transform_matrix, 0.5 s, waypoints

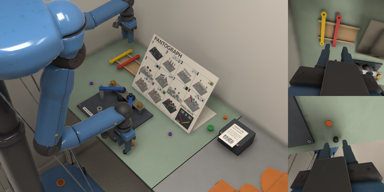R 264 -233 832, 0 0 -100, -1 -100 0, 36. L 667 210 958, 0 0 -100, 0 -100 0, 34. Base. Camera -340 -1011 2146, 47 51 -72, 74 -67 0
right matrix: 1.000 -0.010 -0.004 0.264 -0.010 -1.000 0.001 -0.233 -0.004 -0.001 -1.000 0.832; gripper: 0.036
left matrix: 1.000 -0.003 0.005 0.667 -0.003 -1.000 -0.002 0.210 0.005 0.002 -1.000 0.958; gripper: 0.034
base: 0.000 0.000 0.000

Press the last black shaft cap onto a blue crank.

right matrix: 1.000 -0.009 -0.003 0.264 -0.009 -1.000 0.001 -0.233 -0.003 -0.001 -1.000 0.796
left matrix: 1.000 -0.003 0.005 0.668 -0.003 -1.000 -0.002 0.210 0.005 0.002 -1.000 0.958
